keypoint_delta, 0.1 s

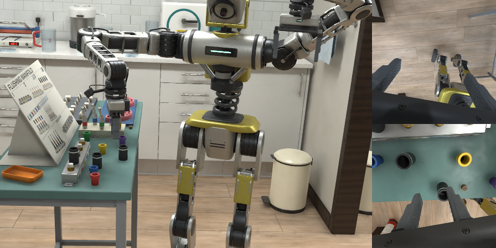R -208 525 1510, 0 100 0, -23 0 97, 43. L 341 236 1457, 0 100 0, -96 0 27, 110. Base. Camera 626, 1 30 95, 100 -5 0

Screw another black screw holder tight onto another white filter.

R520516519517500507483500494 L500500500 B500500500
